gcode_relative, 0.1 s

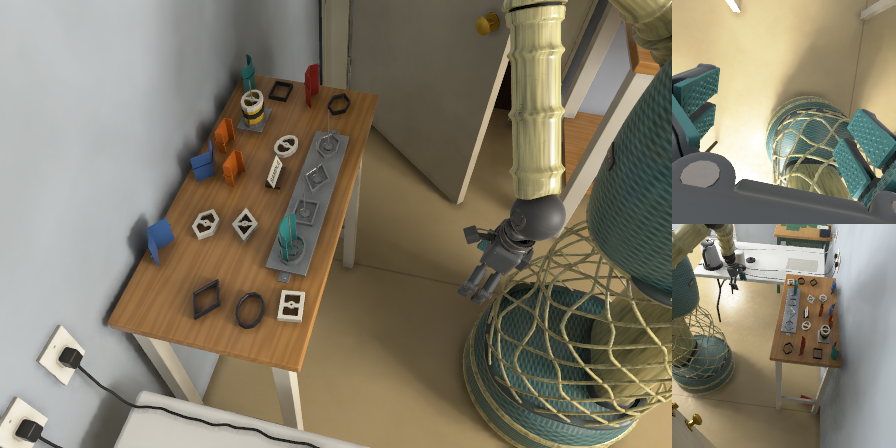R 398 243 889, 21 -4 -98, -20 -98 0, 110. Base. Camera 533 869 1811, 16 -58 -80, -96 -28 1

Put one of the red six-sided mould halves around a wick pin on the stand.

G91 G1 X0.2 Y-0.1 Z-8.6
